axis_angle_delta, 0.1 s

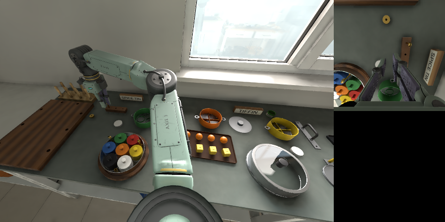R 686 415 117, -1 0 -100, 100 1 -1, 17. Base. Camera 237 12 553, 70 10 -70, 14 -99 0

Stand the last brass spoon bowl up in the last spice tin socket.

position: 4.4 2.6 -0.9; rotation: 0.27 -0.96 0.02 0.9
base: 0.0 0.0 0.0
